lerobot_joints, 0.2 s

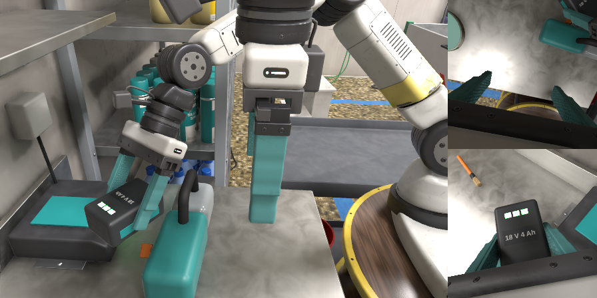R joints 17 39 45 91 -24 34 -25, 713 61 170, 34 46 -82, 81 -59 1, 72. L joints -11 5 -6 92 -9 84 6, 507 174 336, 0 0 -100, 0 -100 0, 110. Camera 536 468 537, 3 -86 -50, -100 -5 2
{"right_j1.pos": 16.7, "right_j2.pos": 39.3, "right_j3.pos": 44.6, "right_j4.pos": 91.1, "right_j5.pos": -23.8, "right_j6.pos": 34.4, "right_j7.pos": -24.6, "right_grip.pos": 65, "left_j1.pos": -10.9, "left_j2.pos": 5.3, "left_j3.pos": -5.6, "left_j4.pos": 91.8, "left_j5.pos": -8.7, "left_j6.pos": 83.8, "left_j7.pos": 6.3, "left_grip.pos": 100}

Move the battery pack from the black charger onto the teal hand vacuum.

{"right_j1.pos": 21.2, "right_j2.pos": 40.8, "right_j3.pos": 51.4, "right_j4.pos": 91.1, "right_j5.pos": -21.9, "right_j6.pos": 39.5, "right_j7.pos": -34.3, "right_grip.pos": 56, "left_j1.pos": -10.9, "left_j2.pos": 5.3, "left_j3.pos": -5.6, "left_j4.pos": 91.8, "left_j5.pos": -8.7, "left_j6.pos": 83.8, "left_j7.pos": 6.3, "left_grip.pos": 100}
